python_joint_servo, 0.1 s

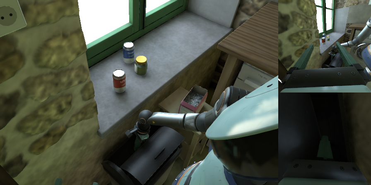R joints 4 26 -7 64 -137 62 -59, 373 -348 411, 13 20 -97, 74 -67 -4, 0. L joints 13 20 2 124 -83 76 -38, 384 69 927, 19 -98 -7, -98 -20 5, 80. Torso joints 192. Camera 182 227 1500, 21 -64 -74, -95 -32 2
right.servo_j([0.072, 0.458, -0.128, 1.121, -2.394, 1.089, -1.033])
right.gripper.move(0.000)
left.servo_j([0.223, 0.348, 0.036, 2.171, -1.456, 1.325, -0.669])
left.gripper.move(0.080)
torso.move(0.192)

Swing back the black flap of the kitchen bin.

right.servo_j([0.091, 0.456, -0.163, 1.109, -2.425, 1.118, -1.026])
